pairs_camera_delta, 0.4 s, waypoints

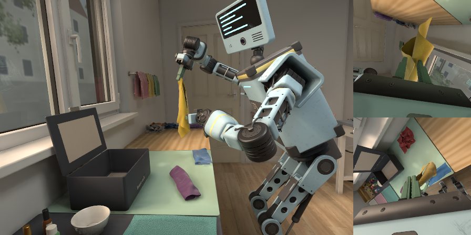R 13 -214 1161, -35 94 -1, 52 20 83, 2. L 74 0 1133, -37 -2 93, -93 10 -36, 27. Base. Camera 389, -5 -99 -14

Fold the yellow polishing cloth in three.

R: position x=+0 y=+1 z=+0 rotation rx=+0.1 ry=+0.6 rz=+0.2 grip=-2 | L: position x=+7 y=-2 z=+2 rotation rx=-0.6 ry=+5.9 rz=+0.8 | base forward=+0 left=+0 turn_left=+0.0
